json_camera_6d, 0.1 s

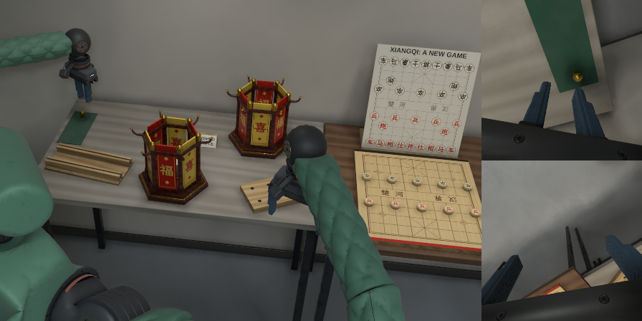R 125 133 1370, -4 78 62, -86 -35 38, 110. L -539 -221 2075, -4 78 62, -79 -41 46, 30. Base. Camera 1256, 4 -78 -63
{"right": {"position": [0.125, 0.133, 1.370], "rotation": [-0.510, 0.520, -0.685, -0.859, -0.345, 0.377], "gripper": 0.110}, "left": {"position": [-0.539, -0.221, 2.075], "rotation": [-0.616, 0.470, -0.633, -0.787, -0.410, 0.461], "gripper": 0.030}, "base": [0.000, 0.000, 0.000]}

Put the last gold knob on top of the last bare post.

{"right": {"position": [0.125, 0.132, 1.370], "rotation": [-0.510, 0.520, -0.685, -0.859, -0.346, 0.377], "gripper": 0.110}, "left": {"position": [-0.562, -0.207, 2.108], "rotation": [-0.616, 0.471, -0.631, -0.786, -0.413, 0.459], "gripper": 0.030}, "base": [0.000, 0.000, 0.000]}
